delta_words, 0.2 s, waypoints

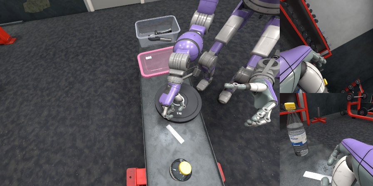R 87 554 232, 30 82 -48, -82 -3 -56, 18, tips 17 24 106, 17 70 108, 6 44 75, -10 40 66. L 244 375 190, -96 -17 -22, -22 3 97, 96, tips 15 12 123, 21 -106 124, 4 -106 125, -13 -107 122. Camera 1081, -10 84 54, 99 12 0

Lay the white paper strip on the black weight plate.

R left 11 down 9 away 2 tipaway 6 cw 1 tipleft 3 open 1t500500500i500500500m500500500r500500501 L right 0
